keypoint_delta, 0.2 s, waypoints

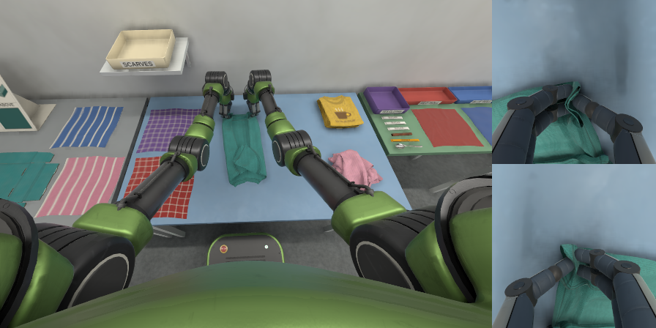R 35 684 678, 4 100 -8, 43 -9 -90, 0, tips 0 -8 143, 12 8 145, -12 9 145. L -101 684 666, -3 99 -10, 34 11 94, 0, tips 0 7 142, 12 -9 145, -12 -7 144. Base. Camera 1464, 0 88 47, 100 0 0

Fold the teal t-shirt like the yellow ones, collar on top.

R502484491497500505497500505t500513494i500490496m500489496 L498484490502499507502500507t500489495i500510497m500507497 B500500500
